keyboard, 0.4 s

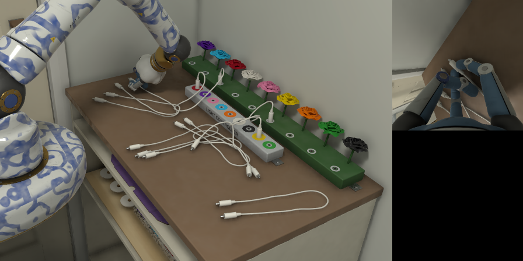R -161 720 1354, -52 69 51, 49 73 -48, 17, tips 0 28 102, 11 -1 143, -10 -1 142. Base. Camera 1585, 2 55 83, 100 -4 0

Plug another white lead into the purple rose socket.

> d1 r13 w1 l1 x15
